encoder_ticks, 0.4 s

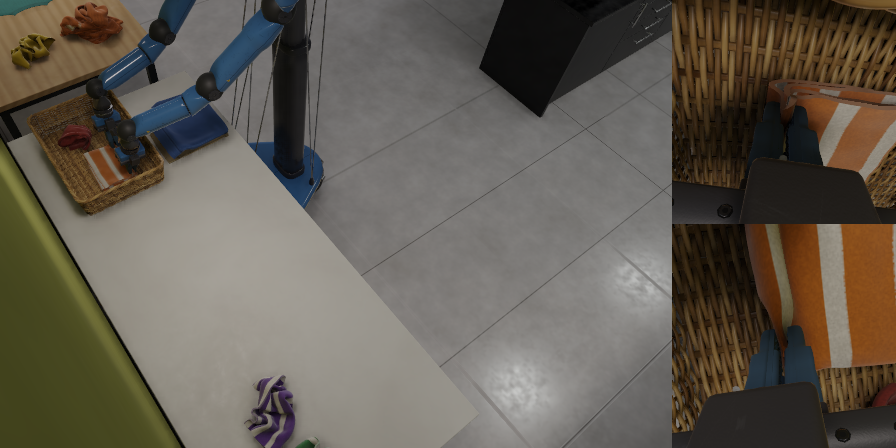R joints -6 37 40 21 -70 -90, 655 -77 849, 12 34 -93, 99 0 12, 8. L joints -12 39 39 7 -70 100, 655 69 845, 12 -14 -98, 99 0 12, 8. Torso joints 762. Base. Camera 967 1531 2554, -39 -40 -83, -79 61 8
1974,2474,2507,2282,1255,1020,8,1912,2492,2491,2123,1256,3183,8,762,0,0,2048

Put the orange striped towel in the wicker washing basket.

1976,2488,2483,2285,1243,1023,6,1913,2510,2460,2128,1247,3182,4,762,0,0,2048
